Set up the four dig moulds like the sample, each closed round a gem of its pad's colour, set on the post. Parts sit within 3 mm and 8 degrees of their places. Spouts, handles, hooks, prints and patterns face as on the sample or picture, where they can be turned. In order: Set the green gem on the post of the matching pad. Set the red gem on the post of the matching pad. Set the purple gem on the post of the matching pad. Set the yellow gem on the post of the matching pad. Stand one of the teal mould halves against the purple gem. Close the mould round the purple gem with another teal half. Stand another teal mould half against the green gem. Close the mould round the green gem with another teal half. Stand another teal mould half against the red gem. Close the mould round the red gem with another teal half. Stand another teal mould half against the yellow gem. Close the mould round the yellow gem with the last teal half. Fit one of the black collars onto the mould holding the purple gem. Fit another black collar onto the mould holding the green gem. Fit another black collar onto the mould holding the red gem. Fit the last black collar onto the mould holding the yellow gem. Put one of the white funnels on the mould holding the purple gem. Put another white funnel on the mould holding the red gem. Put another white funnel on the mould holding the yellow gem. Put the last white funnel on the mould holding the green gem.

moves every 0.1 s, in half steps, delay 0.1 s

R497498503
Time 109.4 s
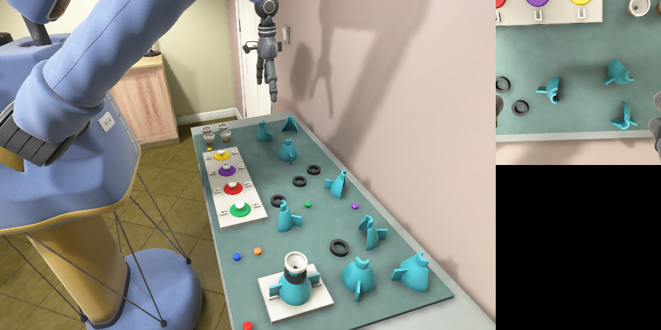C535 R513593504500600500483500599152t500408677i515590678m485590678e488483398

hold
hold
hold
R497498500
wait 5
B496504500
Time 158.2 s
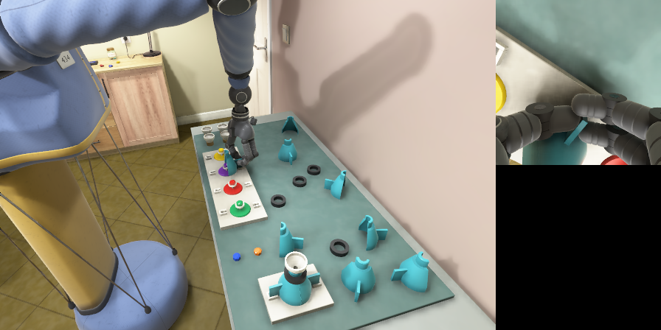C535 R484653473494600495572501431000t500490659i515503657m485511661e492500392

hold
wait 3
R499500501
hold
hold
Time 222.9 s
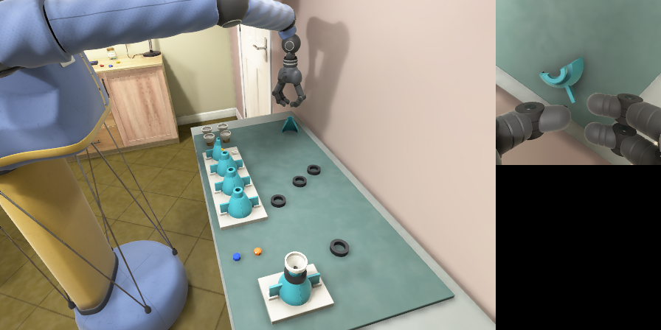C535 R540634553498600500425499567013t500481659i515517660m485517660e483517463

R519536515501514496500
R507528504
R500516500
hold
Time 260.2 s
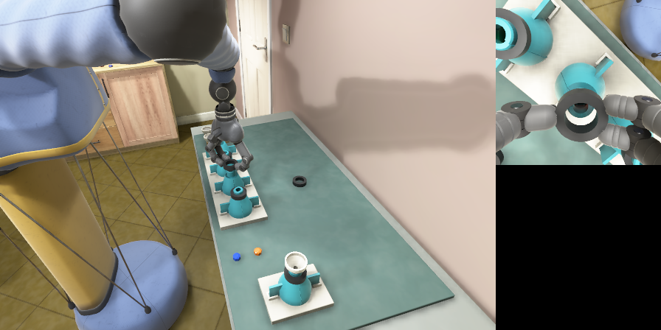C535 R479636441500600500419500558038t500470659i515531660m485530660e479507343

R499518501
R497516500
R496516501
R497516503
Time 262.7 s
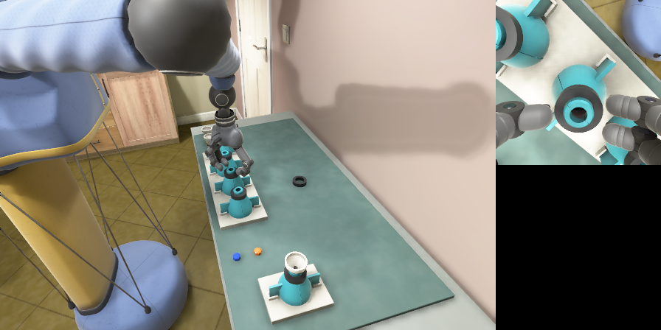C535 R478639441500600500419500558048t500464659i515535660m485535660e480511344

Rt500506500i500494500m500494500
R499498501t500504498i500496499m500496499
R497504500t500504500i500497500m500497500
R496508501t500505500i500495500m500495500e498506493
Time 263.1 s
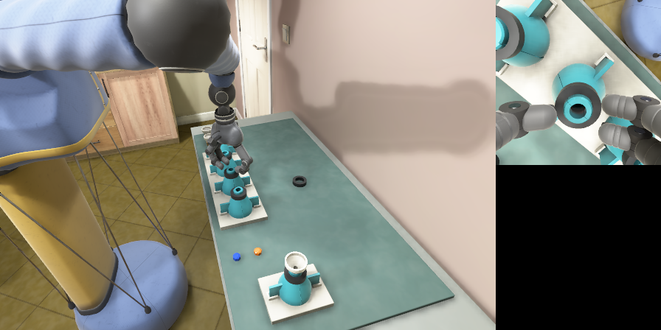C535 R478638442500600499419500558039t500469659i515530660m485530660e480510344

R497512503e500504494
R499512501t500501500i500499500m500499500
R499514501500500500500t500506497i500495498m500494498
R499520501t500512494i500490496m500490495
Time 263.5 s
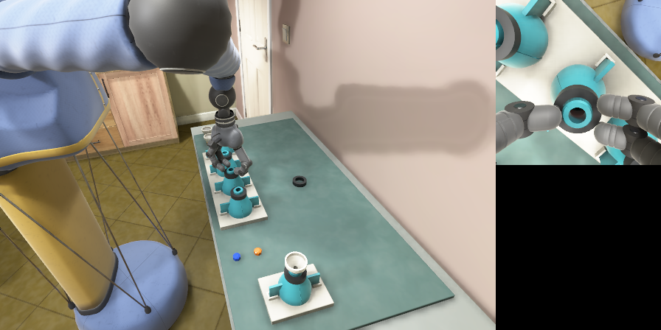C535 R478640442500600500419500558031t500473658i515526659m485527660e480511344

R499524501t500514494i500488496m500487494
R497522500t500511497i500492499m500487495
R497522500t500509498i500494500m500488495
Rt500508499i500495501m500489496
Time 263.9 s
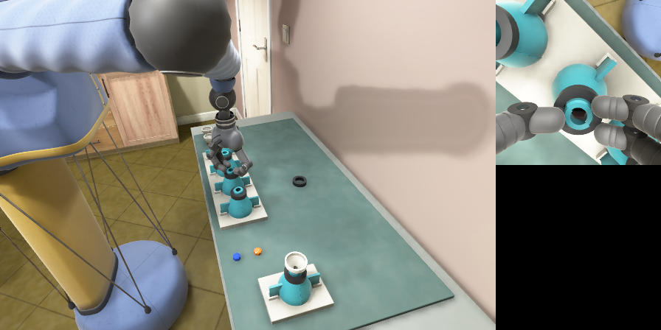C535 R478641442500600500419501558025t500477654i515521655m485526660e480512345

Rt500507500i500496501m500490497
Rt500505500i500497501m500491497
R497518500t500504500i500498501m500493498
R497506500t500501500i500499500m500498499
R497494500t500499500i500501500m500501500
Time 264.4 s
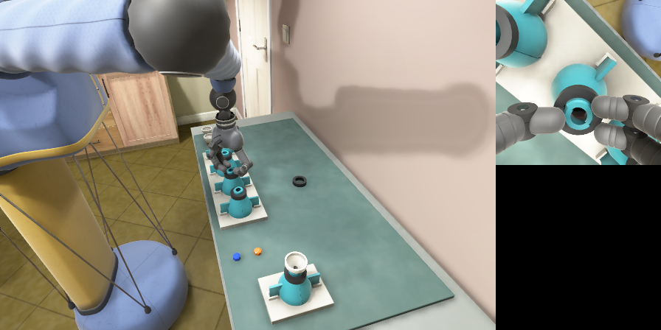C535 R478641442500600500419500558025t500477654i515521655m485526660e480512345

R497486500t500498500i500502500m500502500
R496482501t500496501i500504500m500504500
Rt500495500i500505500m500505500
R496492501t500493502i500507502
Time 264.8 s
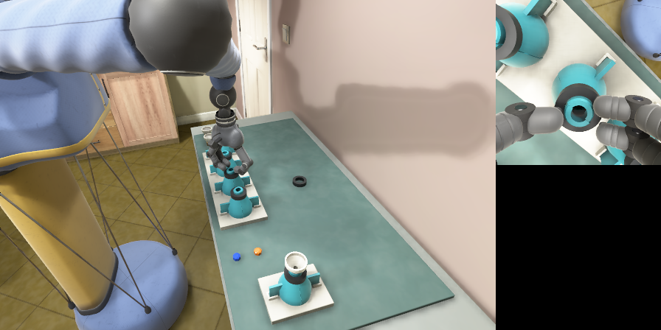C535 R478639442500600500419500558030t500474655i515523656m485529660e480511344

Rt500494503i500507503
Rt500495503i500506503
Rt500497502i500504502
R499494501t500496503i500505504m500504503
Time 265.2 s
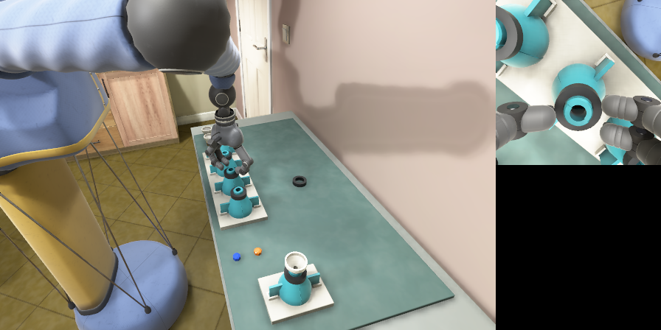C535 R478639441500600500419500558042t500467657i515531659m485532660e480511344

R500478503t500496503m500504502
R514462505
R548458510e497472500
R582462516i500501500e502472510
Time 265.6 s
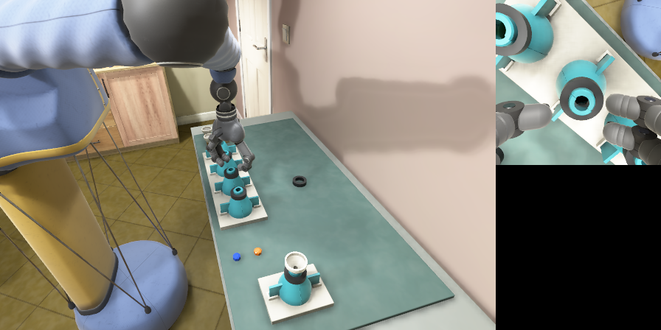C535 R480634442500600500419500558050t500463660i515535662m485536662e479508343

R606474519e507484518
R619486521e513496529
R625492520e516498535
R625500520e519504541
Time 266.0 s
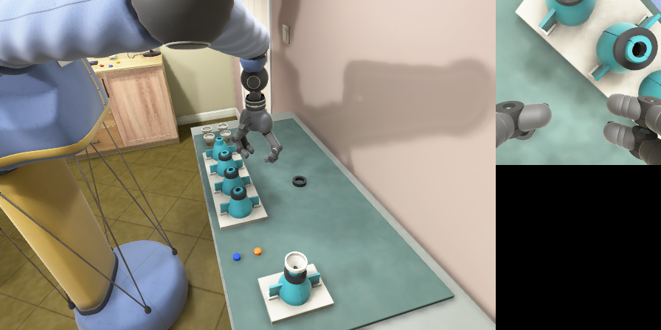C535 R504630446499600500419499558051t500463661i515536662m485536662e481504348

R621512519e522512549
R611528521e524522551
R591552518e524538551
R568570513e521552542
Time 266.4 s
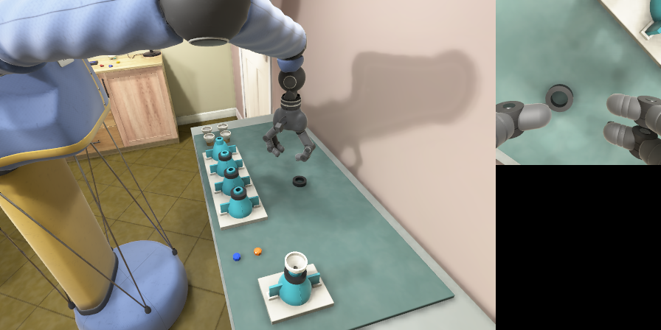C535 R529634449499600500419499558051t500463661i515536662m485536662e486505359

R538578506e515554528
R517572503e509548514
R501556501e506538511
R496534501e503524503
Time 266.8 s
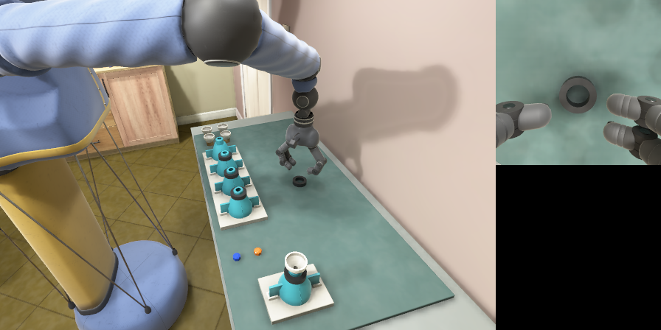C535 R537650450499600499419500558051t500463661i515536662m485536662e489515366

R496514501
R497502500501500499500
hold
hold
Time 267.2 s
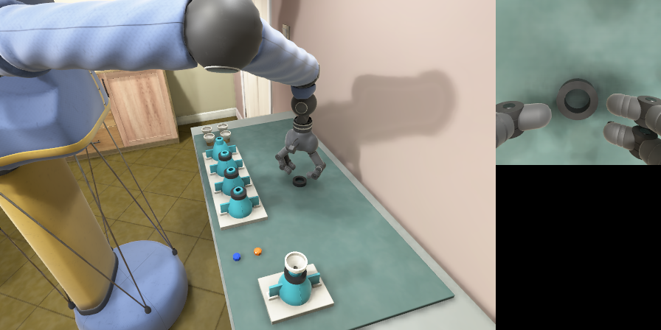C535 R537653451500600500419500558051t500463661i515536662m485536662e489518367

R499510501
R500524500
R500534500
R499538499t500505498i500496498m500496498
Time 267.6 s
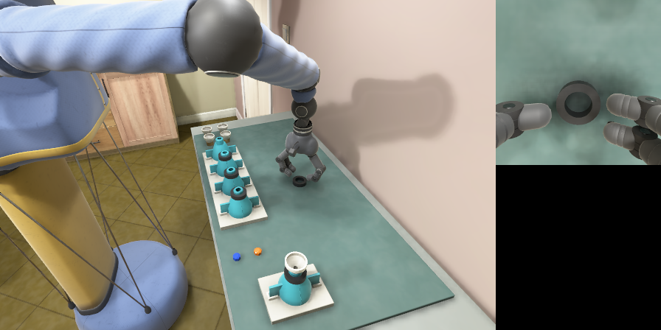C535 R537657450500600500419500558051t500463661i515536662m485536662e490519367

R497532500t500512498i500488498m500488498
R497520500t500502499i500499500m500498500
R497508503t500503498i500498498m500497498
Rt500505497i500496497m500496497
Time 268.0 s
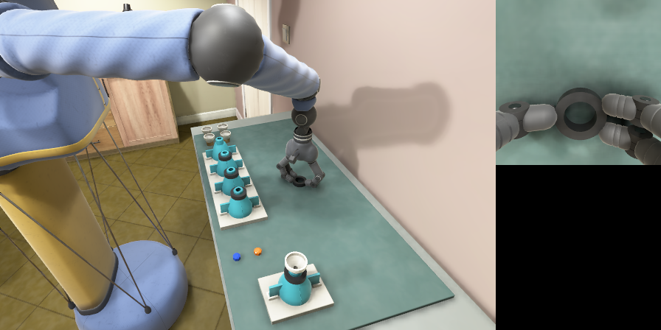C535 R537663450500600500419500558042t500467659i515531661m485532661e490524368

Rt500507497m500494497
Rt500509497i500493498m500493498
Rt500508498
hold
R499496501
R499482501m500493498
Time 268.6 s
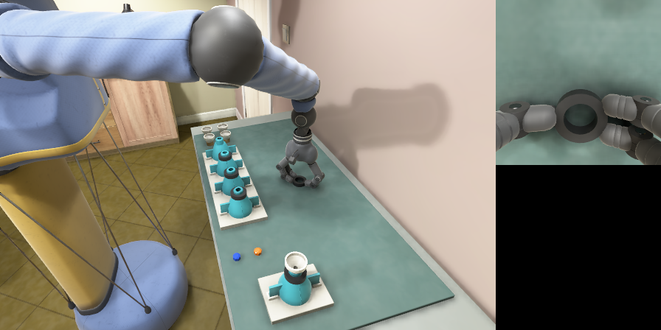C535 R537663450500600500419500558039t500469658i515530659m485531659e490524368

R497462500
R497436500
R496418501
R490406507e496452493
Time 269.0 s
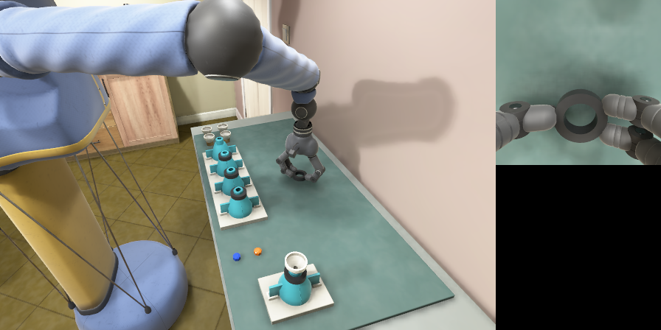C535 R537654450500600500419500558039t500469658i515530660m485531660e489520366

R479408513e494448492
R459414525e496456499
R438428538e497466503
R417446551e500474511
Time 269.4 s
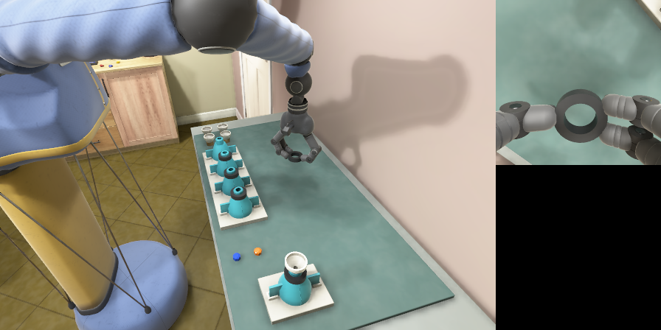C535 R531636454501600500419500558039t500469658i515530660m485531660e488509363

R402468558e505486521
R394486564
R391494567
R389498566e511478552
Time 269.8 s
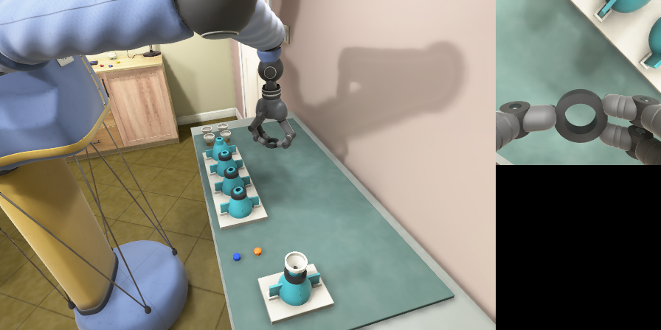C535 R511630466501600500419501558039t500469658i515530660m485531660e488505367

R389498566e511468563
R389496566e511482566
R389500566e512504565
R395500563e511508566
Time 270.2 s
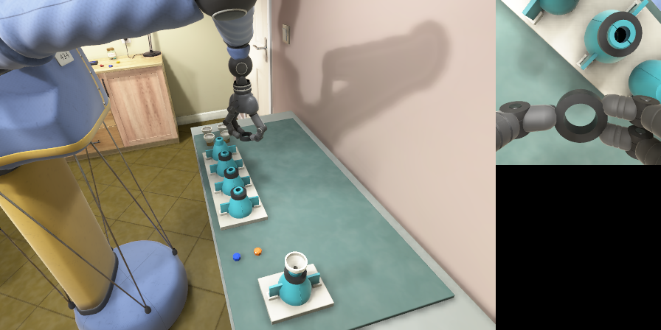C535 R488630480501600500419501558039t500469658i515530660m485531660e491501380

R401502560
R415506551
R430508541
R452510526
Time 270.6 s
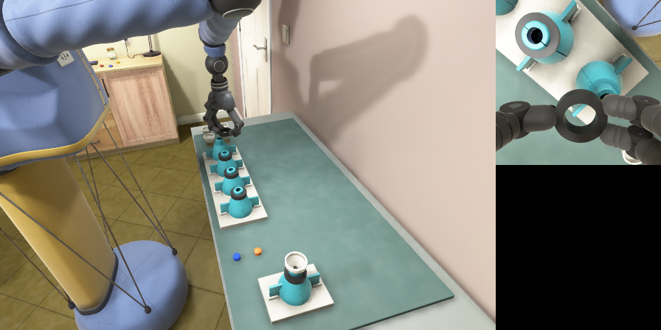C535 R469631491500600500419500558039t500469658i515530660m485531660e493502395

R472510517
R486506509
hold
hold
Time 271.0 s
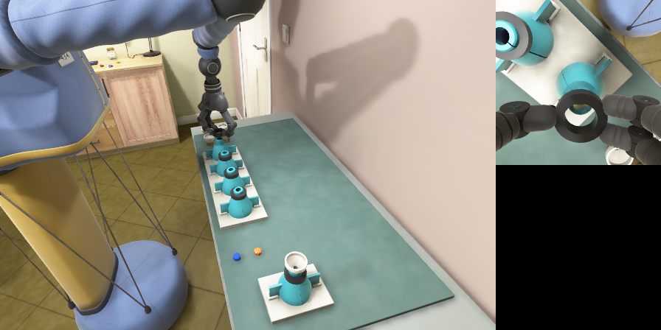C535 R464633494500600500419500558039t500469658i515530660m485531660e494505400

R497508500499498501500
R496518501
R497522503
R499520501499500499500
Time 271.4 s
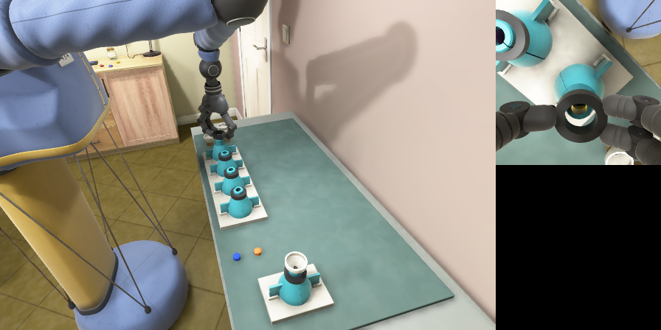C535 R463636494499600500418499557039t500469658i515530660m485531660e494506401

R499518501
R497516500
R497516500
R499518501
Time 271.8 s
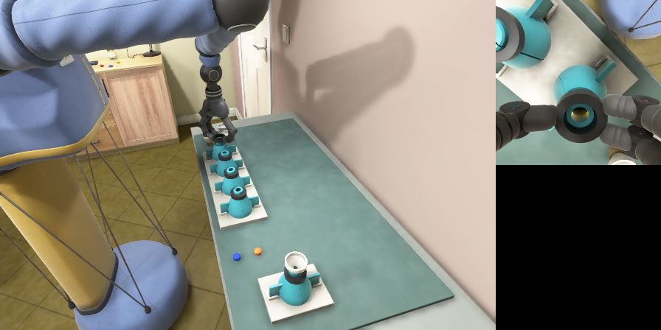C535 R464640494500600499418500557039t500469658i515530660m485531659e495510402

R499518501
R497514503
hold
R499502501
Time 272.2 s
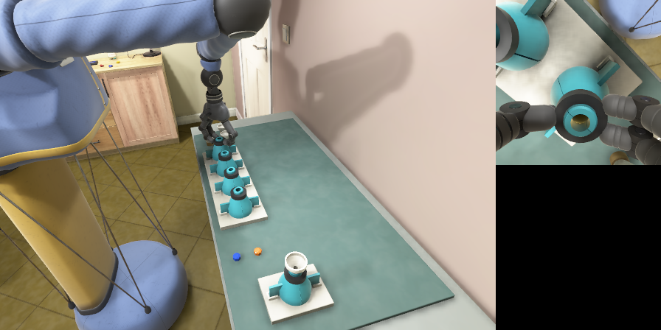C535 R464643494500600499418500557039t500469658i515530660m485531659e495512403

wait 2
Rt500506499i500495499m500494499
Rt500502500i500498500m500498500
Rt500499500i500501500m500501500
Rt500498500i500502500m500502500
Rt500497499i500504500m500503501
Rt500497500
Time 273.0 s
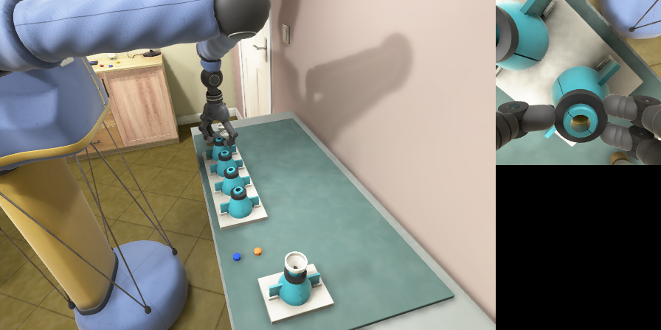C535 R464643494500600499418500557042t500467658i515532660m485532660e495513402

Rt500498500
Rt500499501
R496496501t500499501i500500501
R497486503i500500501
R496478504
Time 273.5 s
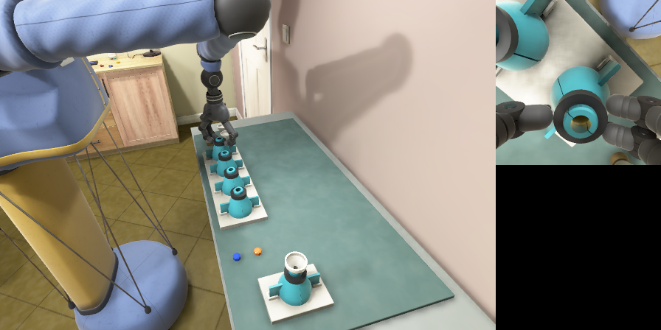C535 R464643494500600499418500557048t500464659i515535660m485534661e495513402

R496474504
R497476503
R497482503
R497490503t500504499i500496499m500496499
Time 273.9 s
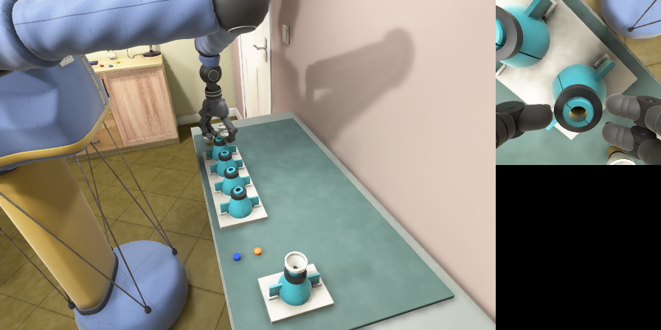C535 R463639495500600499418500557048t500464659i515535661m485534661e495510402

Rt500506500i500494500m500494500
R499500501501502499500t500504499i500497499m500497499
R499504501t500504500i500497500m500497500
R497508500500500500500t500504500i500495500m500495500
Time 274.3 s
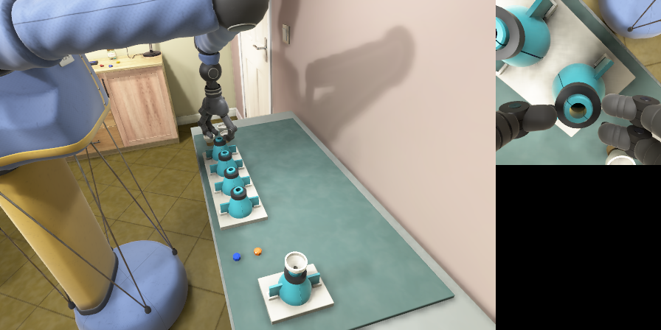C535 R463638495500600500418500558039t500469658i515530660m485530660e495509402

R499512501i500495500
R499514501t500501500i500499500m500499500
R499516501t500506497i500494498m500494498
R497520500t500512494i500490496m500490496
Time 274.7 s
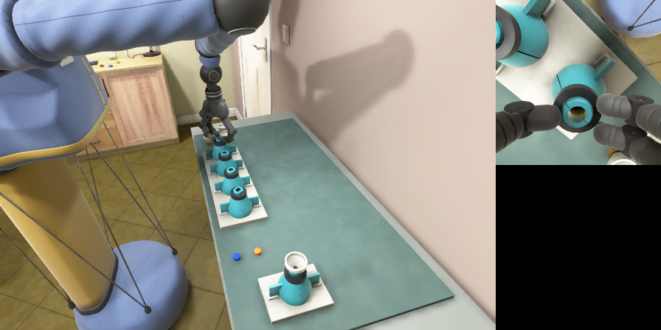C535 R463640495500600500418500558031t500472658i515526659m485526659e495511402

R497524500t500513494i500489496m500490496
R497524500t500509498i500493499m500494499
Rt500507500i500495501m500497501
Rt500503501i500498502m500500502
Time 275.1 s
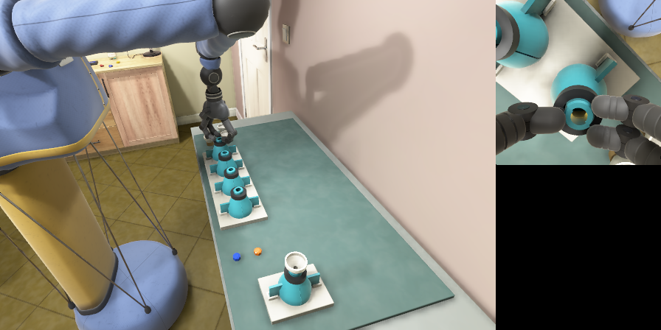C535 R464641495500600500418500558021t500477654i515521656m485519656e495512402

Rt500499503i500501503m500503503
Rt500498503i500502503m500504503
R497518500m500503503
R497508500t500500501i500500501m500501501
R496494501t500499500i500501500m500501500e500492497
R496488501t500498500i500502500m500502500
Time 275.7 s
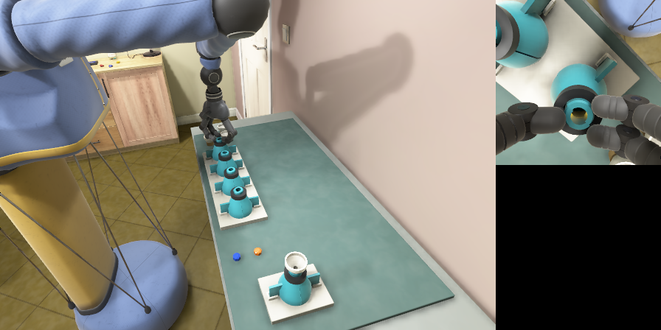C535 R464641495500600500418500558021t500477655i515521656m485519656e495512402

R496484501t500496500i500504500m500504500
R494486500t500492501i500508501m500508501
R497492500t500492502i500508502m500510502
Rt500494503i500507503m500508503
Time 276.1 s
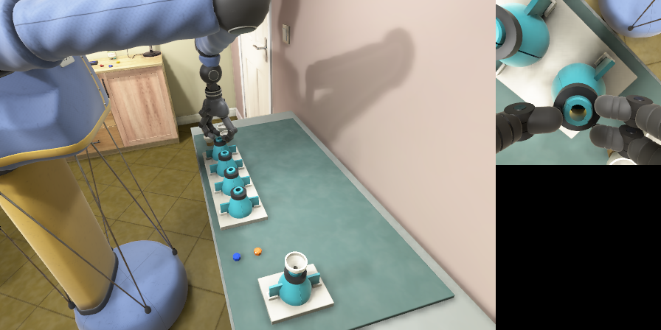C535 R463639495500600500418500558029t500473655i515525657m485523657e495510402

R499498501m500506502
R497496503t500495504i500506504m500507504
R496482504t500495504i500505504m500506504
R493466510500498500500m500504503
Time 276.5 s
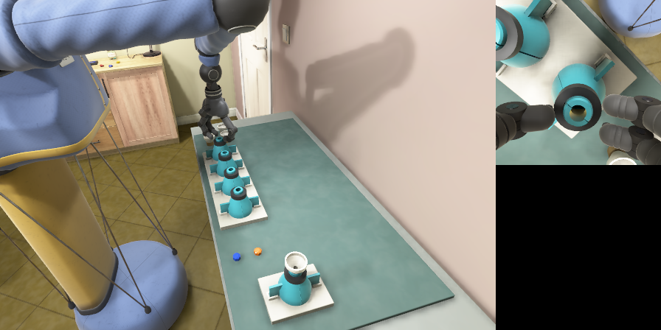C535 R463639495500600500418500558044t500466658i515532660m485533660e495510402

R479458536500492500500
R464458566500484500500e497474567
R452474593499478499500e496482599
R447494607499476499500e493496613
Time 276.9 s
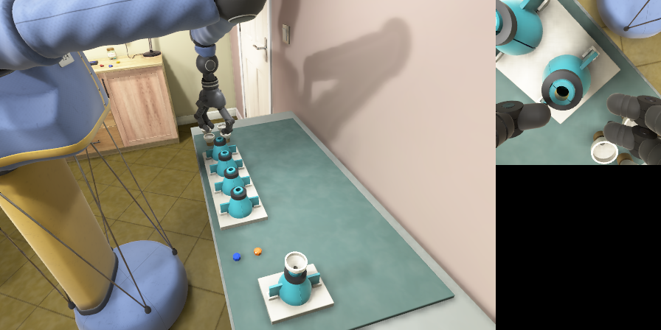C535 R460631501500600500415500553052t500462662i515536663m485536663e494505409

R447522601500476500500e491522610
R455544584500480500500e492538592
R468560556500486500500e494550567
R481564531501492499500e496550541
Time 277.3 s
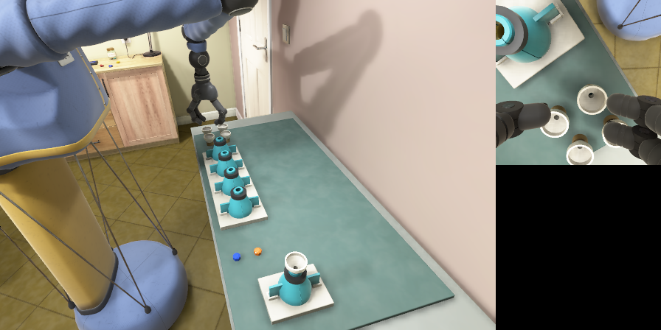C535 R450635522500600499407500538052t500462662i515536663m485536663e492507433

R490552513503496500500
R496534504
R499514501
hold
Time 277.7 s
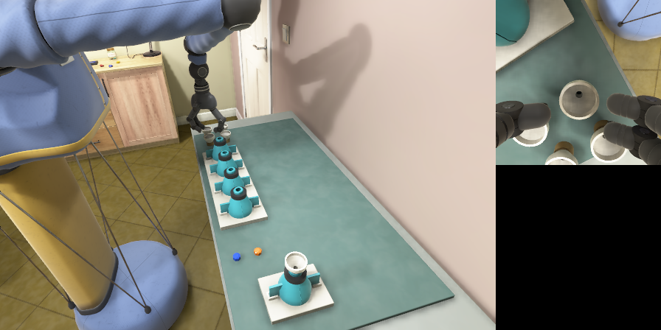C535 R447646526500600500406500534052t500462662i515536663m485536663e491516439

hold
hold
R499510501
R497524500
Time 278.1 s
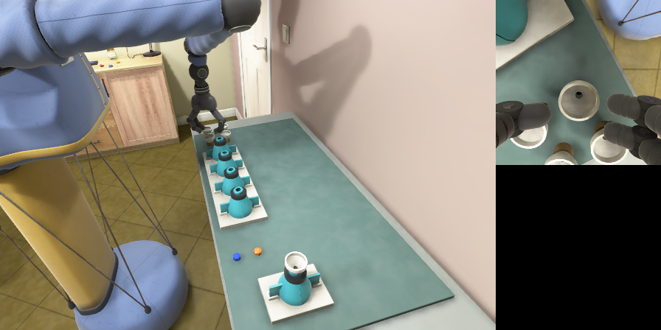C535 R447647526500600500406500534052t500462662i515536663m485536663e491516439

R497536500
R499540501499502499500t500505497i500496497m500496497
R499532501t500506497m500495497
R499520501i500496498
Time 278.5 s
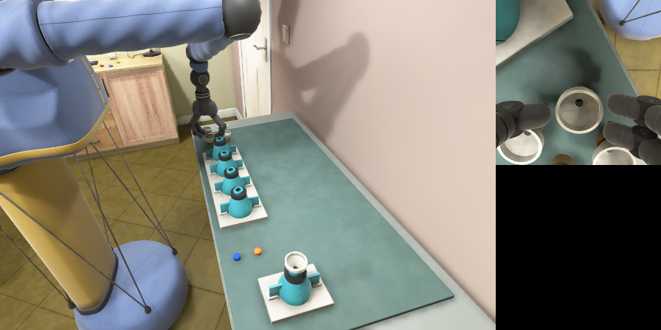C535 R447654526500600500406500535050t500463661i515535662m485536662e491522440

R497510500i500497499m500495499
Ri500495500m500496500
Rt500502500
Rt500505499i500499499m500501500
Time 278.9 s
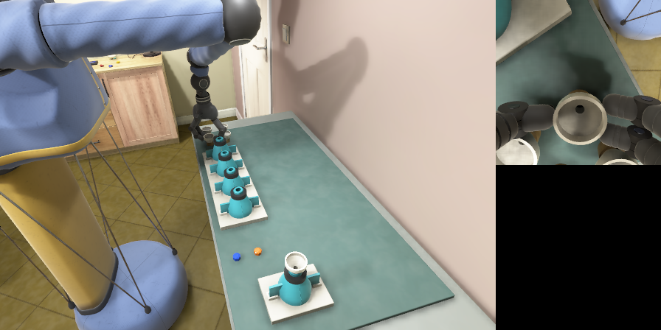C535 R447657526500600499406500535040t500467659i515530660m485529660e491524441

Rt500507498m500500499
Rt500508498i500498498m500498499
R499496501t500506498i500496498m500496498
R499480501
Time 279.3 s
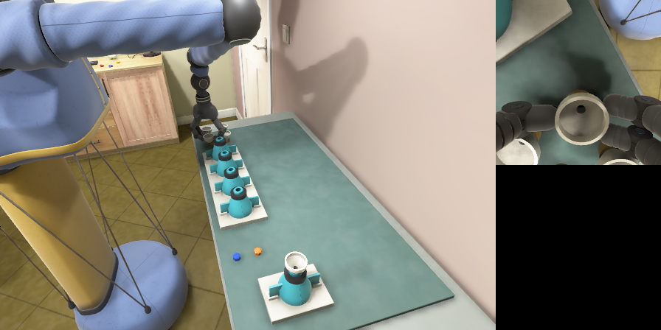C535 R447657526500600499406500535038t500471658i515532660m485531660e491524441

R499462501t500504499
R496438501i500495499m500496499
R497418500
R501408490500500500500e504434470
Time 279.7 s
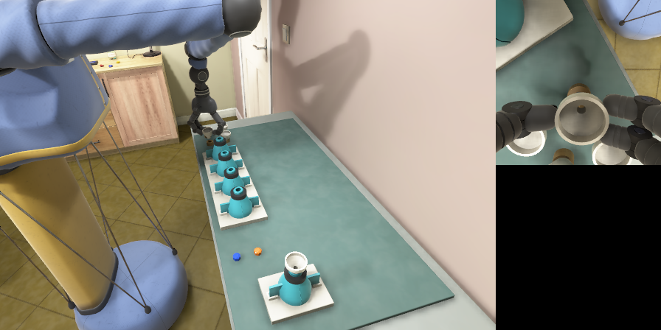C535 R447647526500600500406500535038t500471658i515531660m485530659e491519440

R507408476e502432460
R519418452e506440433
R528432427e508450408
R539456405e509466387
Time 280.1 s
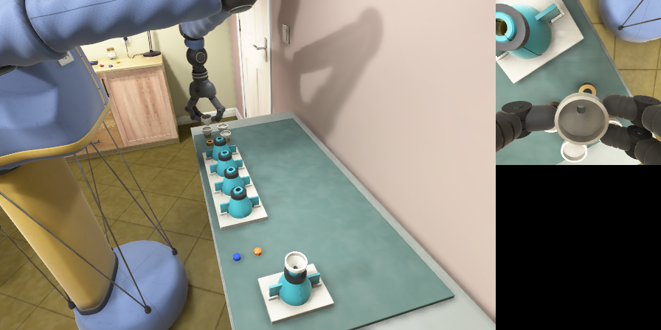C535 R450629518501600500406501535038t500470659i515531660m485530660e492505431

R543474392e506478375
R545490385e502490368
R545496385e496494366
R545500387e489496373
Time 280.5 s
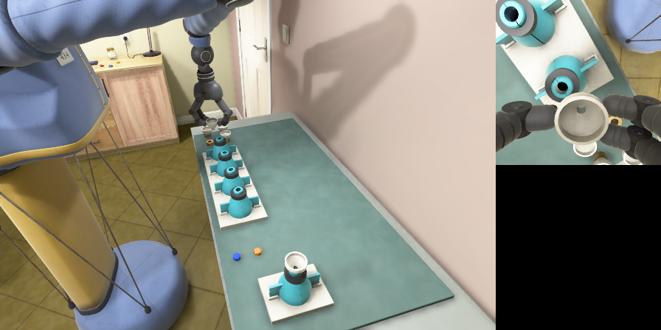C535 R460625495500600501406500535038t500470659i515531660m485530660e493499405

R542502393
R535504409
R528506427
R518510453
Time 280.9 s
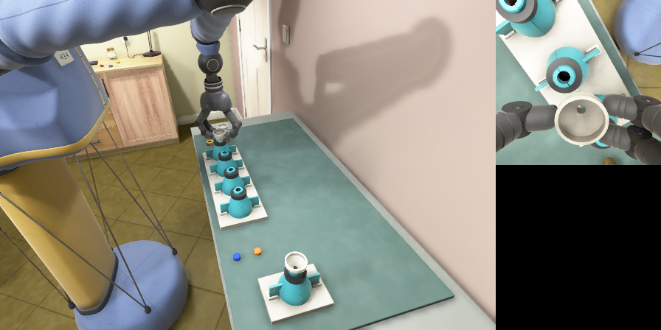C535 R469625474500600501406500535038t500470659i515531660m485530660e490499379

R509512473
R503506491
R499500499
R499498501499500499500
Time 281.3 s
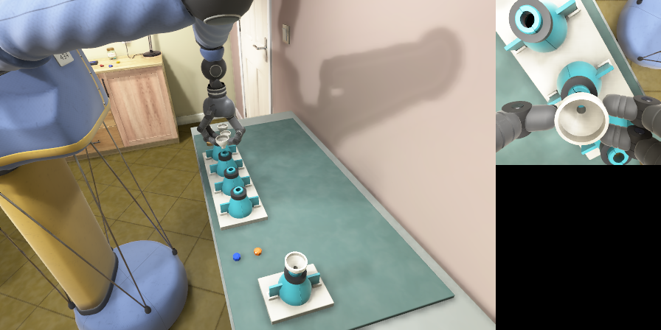C535 R471628468500600500406500535038t500470659i515531660m485530660e489501371

hold
hold
R499506501
R499516501
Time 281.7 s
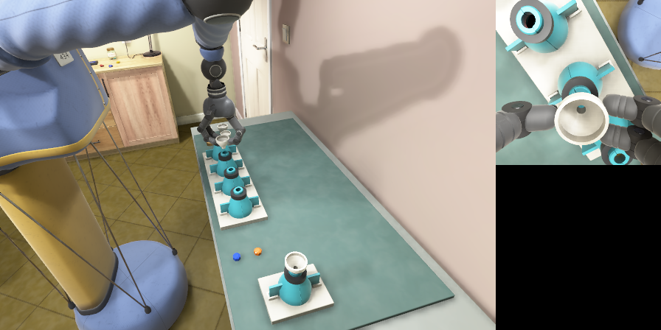C535 R471628468501600500406501535038t500470659i515531660m485530660e489501371

R500520503
R500520503
R499518501
R499516501
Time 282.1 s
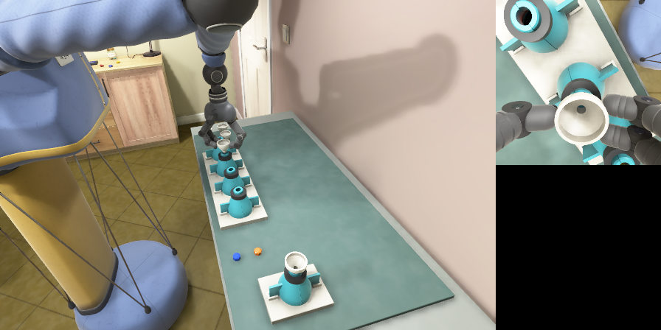C535 R471633468501600499406501535038t500470659i515531660m485530660e490504372

R497514503
R497512503
R496506501
hold
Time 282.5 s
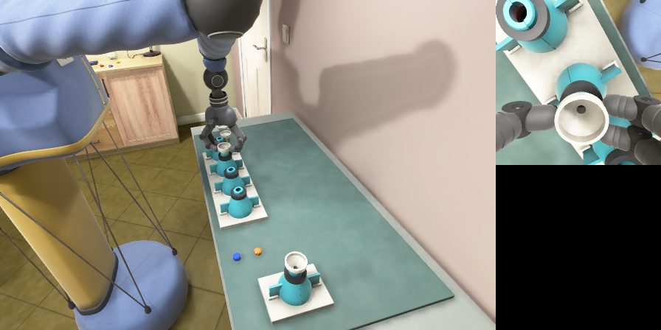C535 R471636468501600499406501535038t500470659i515531660m485530660e490507373

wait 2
Rt500503499i500498499m500498500
Rt500500501i500499500m500499500
Rt500498500i500501500m500501500
Rt500497500i500503500m500503500
